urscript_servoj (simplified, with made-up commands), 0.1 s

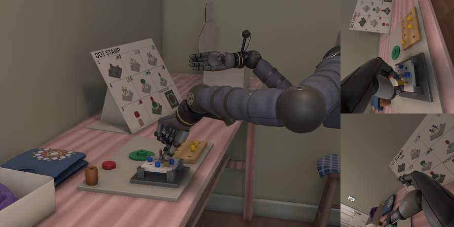R joints 25 25 10 100 -93 60 -132, 597 -226 260, 14 99 6, 99 -14 -3, 96, tips 15 -12 123, 21 106 124, 4 106 125, -13 107 122, -28 104 102. L joints 58 86 -68 120 75 -39 -24, 496 349 87, 35 22 -91, -59 81 -3, 2, tips 15 -35 125, 16 -60 126, 7 -44 64, -10 -42 58, -22 -42 52. Torso joints 682. Base. Camera -49 1543 562, 39 -88 -26, -91 -41 0
right: servoj([0.4353, 0.4357, 0.1818, 1.7481, -1.6204, 1.0404, -2.2985])
right: rq_move(0)
right: set_thumb([0.015, -0.012, 0.123])
right: set_index([0.021, 0.106, 0.124])
right: set_middle([0.004, 0.106, 0.125])
right: set_ring([-0.013, 0.107, 0.122])
right: set_little([-0.028, 0.104, 0.102])
left: servoj([1.0207, 1.4977, -1.1790, 2.0860, 1.3149, -0.6787, -0.4170])
left: rq_move(250)
left: set_thumb([0.015, -0.035, 0.125])
left: set_index([0.016, -0.060, 0.126])
left: set_middle([0.007, -0.044, 0.064])
left: set_ring([-0.010, -0.042, 0.058])
left: set_little([-0.022, -0.042, 0.052])
set_torso([0.682])
set_base([0.000, 0.000, 0.0000])

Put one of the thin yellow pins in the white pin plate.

left: servoj([0.9957, 1.4904, -1.1939, 2.0776, 1.2840, -0.6478, -0.4067])
left: rq_move(255)
left: set_thumb([0.015, -0.036, 0.124])
left: set_index([0.016, -0.059, 0.125])
left: set_little([-0.021, -0.041, 0.052])
